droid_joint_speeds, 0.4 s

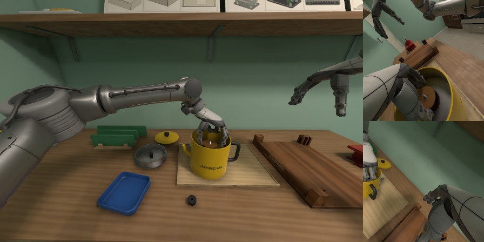R joints 0 96 54 112 101 -104 28, 409 -537 292, 0 0 -100, 100 0 0, 104, tips 9 -10 133, 25 112 135, 7 113 135, -11 113 131. L joints 108 22 -69 89 118 -59 -17, 507 -235 134, 0 0 -100, 26 97 0, 60, tips 12 -12 134, 25 -89 135, 6 -89 135, -11 -43 71. Torso joints 557. Base. Head -14 24. Camera 144 -26 411, 89 -22 -41, -24 -97 0

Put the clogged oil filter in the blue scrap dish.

[0.00, 0.00, 0.00, 0.00, 0.00, 0.00, 0.00, 0.00, 0.000, 0.000, 0.000, 0.000, 0.000, 0.000, 0.000, 0.000, 0.000, 0.000, 0.000, 0.000, -0.01, -0.01, -0.01, 0.01, -0.02, 0.01, 0.01, 0.53, 0.001, -0.004, 0.000, 0.000, 0.015, 0.000, 0.000, 0.016, 0.000, 0.000, 0.000, 0.000, 0.000, 0.000, 0.000, 0.000, 0.00, 0.00]
